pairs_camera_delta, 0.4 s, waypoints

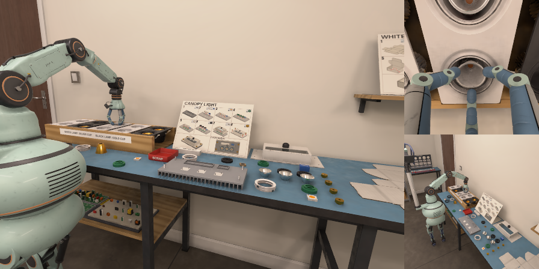R -543 -74 1358, -4 97 22, -66 -19 73, 44, tips 0 -30 146, 26 15 147, -26 15 146. Base. Camera 1150, 3 -97 -22

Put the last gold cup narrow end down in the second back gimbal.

position x=+1 y=-20 z=-5 grip=+12 thumb thumb_x=+0 thumb_y=-6 thumb_z=+0 index index_x=+5 index_y=+3 index_z=+0 middle middle_x=-6 middle_y=+3 middle_z=+0 | base forward=+0 left=+0 turn_left=+0.0
